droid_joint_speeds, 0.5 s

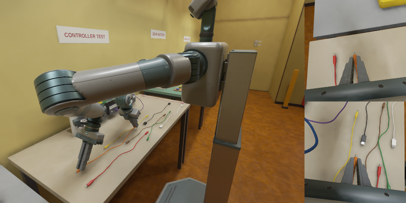R joints 82 -13 -115 88 -93 96 9, 444 70 40, 4 -50 -87, -100 -9 0, 10. L joints 87 66 -124 121 -126 87 -24, 438 510 42, 1 49 -87, 100 -1 0, 10. Torso joints 780. Base. Camera -108 846 564, 45 -82 -35, -88 -48 1

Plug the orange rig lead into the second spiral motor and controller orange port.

[0.33, 0.28, 0.04, 0.74, -0.15, 0.01, -0.32, 1.00, 0.30, -0.24, 0.11, 0.37, 0.20, 0.26, -0.14, 1.00, -0.006, 0.000, 0.000, 0.000]
